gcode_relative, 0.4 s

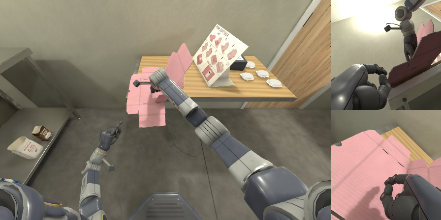R 676 61 804, 4 1 -100, 99 15 4, 0, tips 33 78 94, 29 109 122, 6 41 64, -10 38 58, -22 37 54. L 501 264 696, 87 -41 -27, -25 12 -96, 0, tips 33 -78 94, 29 -109 122, 5 -40 64, -10 -38 59, -22 -38 55. Base. Head 0 49. Camera 112 1 1314, 66 0 -75, 0 -100 0

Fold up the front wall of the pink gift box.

T1 G91 G1 X1.0 Y0.5 Z-4.9
T2 G91 G1 X9.3 Y-1.8 Z0.1
